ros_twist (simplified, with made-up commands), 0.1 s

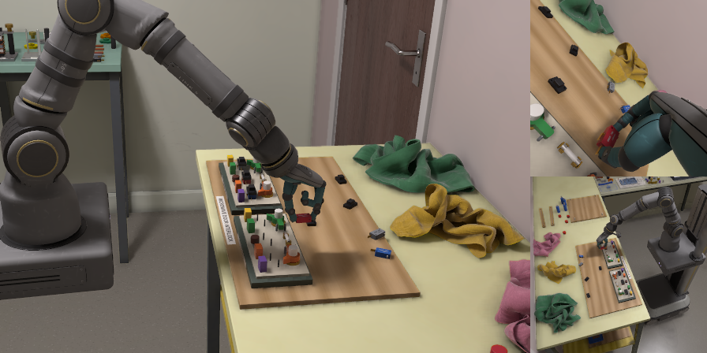R 514 -97 90, 0 0 -100, 100 1 0, 13, tips 12 21 104, 13 57 105, 5 37 53. Base. Camera 169 -1134 676, 23 88 -43, 97 -23 4

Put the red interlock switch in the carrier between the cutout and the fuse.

twist: {linear: {x: -0.040, y: 0.014, z: -0.006}, angular: {x: -0.02, y: -0.01, z: 0.74}}
gripper: {position: 0.000}
thumb: {thumb_x: 0.000, thumb_y: 0.000, thumb_z: 0.000}
index: {index_x: 0.000, index_y: 0.000, index_z: 0.000}
middle: {middle_x: 0.000, middle_y: 0.000, middle_z: 0.000}
cmd_vel: {linear: {x: 0.000, y: 0.000}, angular: {z: 0.00}}
